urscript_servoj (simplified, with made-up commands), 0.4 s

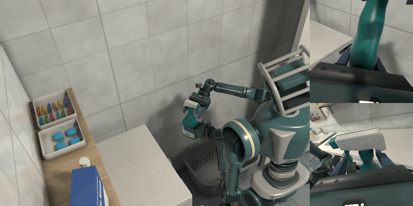R joints 63 -6 -59 62 -65 69 -67, 411 232 243, -45 84 -29, 88 47 -1, 82. L joints -14 9 -22 130 125 60 51, 436 233 126, 89 39 -23, 40 -92 -3, 57. Torso joints 451. Camera -546 814 1332, 70 -27 -66, -43 -90 -9
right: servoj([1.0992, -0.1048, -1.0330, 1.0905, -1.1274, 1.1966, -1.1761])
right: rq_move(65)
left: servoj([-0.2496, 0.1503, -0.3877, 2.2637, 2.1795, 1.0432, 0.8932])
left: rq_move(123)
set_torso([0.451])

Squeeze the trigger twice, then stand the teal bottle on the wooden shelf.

right: servoj([1.0979, -0.1009, -1.0331, 1.0966, -1.1269, 1.1969, -1.1737])
right: rq_move(179)
left: servoj([-0.2508, 0.1491, -0.3890, 2.2671, 2.1753, 1.0426, 0.8925])
left: rq_move(146)
